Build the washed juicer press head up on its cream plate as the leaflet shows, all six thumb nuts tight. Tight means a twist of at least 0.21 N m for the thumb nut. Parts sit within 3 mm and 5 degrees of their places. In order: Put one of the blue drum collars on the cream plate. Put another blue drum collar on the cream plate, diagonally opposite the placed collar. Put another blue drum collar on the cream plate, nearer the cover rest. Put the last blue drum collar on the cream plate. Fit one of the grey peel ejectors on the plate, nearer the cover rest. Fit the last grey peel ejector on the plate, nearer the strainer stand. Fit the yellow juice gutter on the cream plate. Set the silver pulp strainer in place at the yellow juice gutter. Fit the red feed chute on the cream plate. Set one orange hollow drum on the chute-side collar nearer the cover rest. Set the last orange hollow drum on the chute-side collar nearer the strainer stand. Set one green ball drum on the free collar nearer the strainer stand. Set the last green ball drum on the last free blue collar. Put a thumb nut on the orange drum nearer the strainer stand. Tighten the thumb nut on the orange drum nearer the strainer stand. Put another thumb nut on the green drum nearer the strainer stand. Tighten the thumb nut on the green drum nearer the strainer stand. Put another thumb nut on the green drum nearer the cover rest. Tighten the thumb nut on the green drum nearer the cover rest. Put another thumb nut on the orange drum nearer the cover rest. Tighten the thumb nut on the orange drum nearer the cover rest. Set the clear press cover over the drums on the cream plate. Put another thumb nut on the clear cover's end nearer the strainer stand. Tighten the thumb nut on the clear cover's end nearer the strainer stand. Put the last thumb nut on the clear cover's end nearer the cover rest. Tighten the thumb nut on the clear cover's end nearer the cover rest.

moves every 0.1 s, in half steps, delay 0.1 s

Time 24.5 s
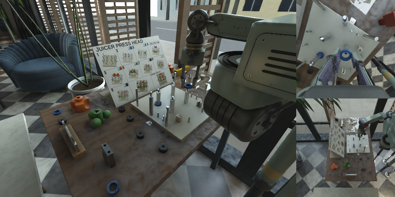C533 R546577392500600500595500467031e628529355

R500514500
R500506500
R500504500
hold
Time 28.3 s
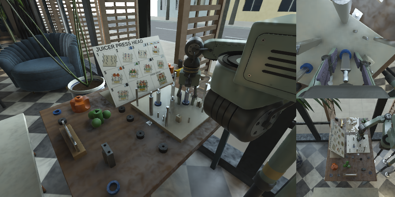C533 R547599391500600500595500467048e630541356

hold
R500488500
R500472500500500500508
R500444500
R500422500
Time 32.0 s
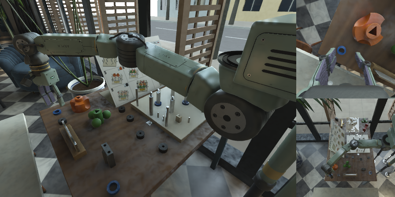C533 R397592382501600499595499467056e487536374

R491524504
R498516501
R501506502
hold
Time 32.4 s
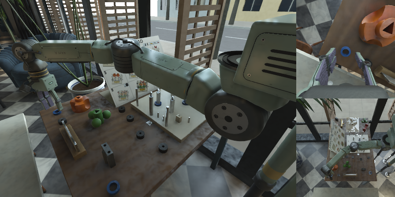C533 R395597382500600500595500468056e484539372

hold
hold
R500508500500500500492
R501514502
R501522502
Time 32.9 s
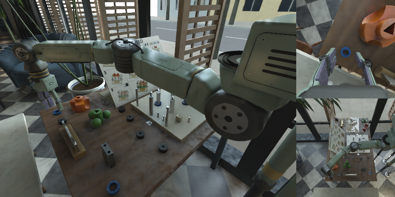C533 R395598383500600500595500468056e484539372

R500524500
R500520500
R500512500
R500506500
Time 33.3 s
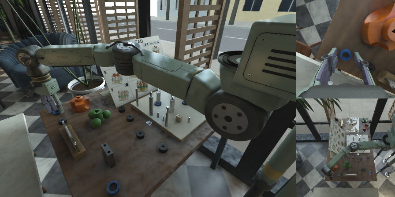C533 R395603383500600500595500467048e485541372

hold
hold
hold
R500498500500500500475
hold
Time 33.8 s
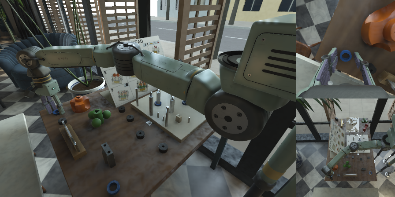C533 R395603383500600500595500467048e485542372

R500500500
hold
hold
hold
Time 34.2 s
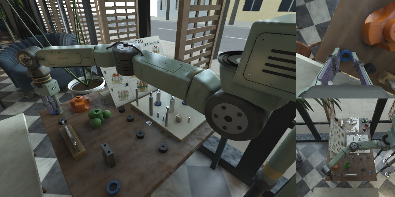C533 R395603383500600500595500467031e485541372

hold
hold
R500498500
R500492500
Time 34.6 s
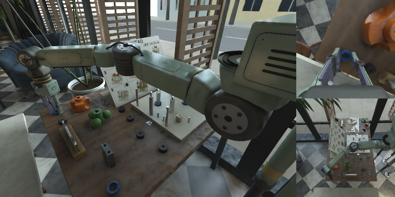C533 R395603383500600500595500467031e485541372

R500484500
R500478500
R500478500
R500482500
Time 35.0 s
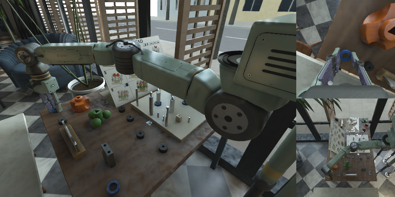C533 R395600383500600500595500468031e485540372

R500490500
hold
hold
R503488501
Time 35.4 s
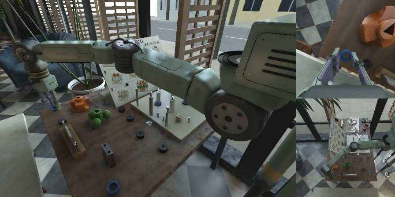C533 R395598383500600500595500468031e485539372

R509474500
R533460500
R560454501
R582452506
